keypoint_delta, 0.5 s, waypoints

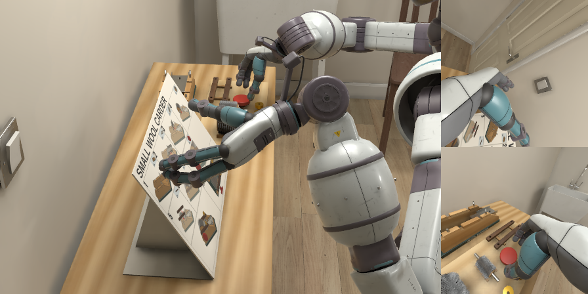R 80 852 1615, -33 94 -10, -28 0 96, 66, tips 22 14 153, 30 101 155, 6 101 155. L -64 570 900, -92 15 37, 30 -36 89, 119, tips 21 13 152, 30 -130 154, 6 -130 154. Base. Camera 923, 0 55 83, 100 0 0

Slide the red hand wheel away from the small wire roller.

R486534496503500494500500503t500500500i500500500m500500500 L500500500 B500500500
